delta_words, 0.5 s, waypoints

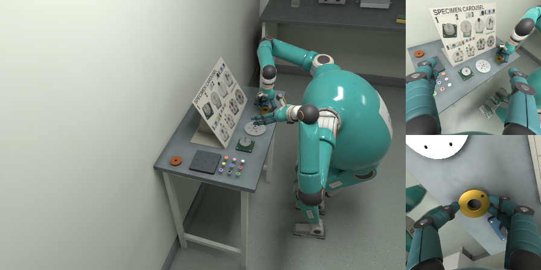R 250 1109 1393, -2 100 2, -64 -3 76, 50, tips 0 -33 145, 12 34 146, -12 33 146. L 203 845 1039, -42 52 75, 84 -9 53, 126, tips 0 75 145, 12 -74 147, -12 -74 147. Base. Camera 1143, -6 67 74, 100 8 0

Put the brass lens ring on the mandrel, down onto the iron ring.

R up 69 away 18 cw 46 close 15t500528491i500478495m500478495 L right 0 B500500500
